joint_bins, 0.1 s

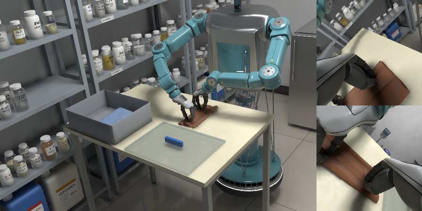R joints 73 28 -88 76 101 -50 -54, 503 -64 16, 0 1 -100, 1 100 1, 2, tips 16 41 122, 21 57 124, 4 59 124. L joints 66 17 -89 99 65 -50 -11, 366 -72 17, 0 0 -100, 1 100 0, 10, tips 15 -34 124, 21 -59 125, 4 -60 125. Torso joints 300. Base. Camera 1858 994 953, -66 -61 -44, -63 76 -12

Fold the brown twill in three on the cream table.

128 128 128 128 128 128 128 8 128 127 128 128 129 129 128 128 128 128 128 128 128 128 128 128 51 128 129 128 128 127 128 128 127 128 128 128 128 128
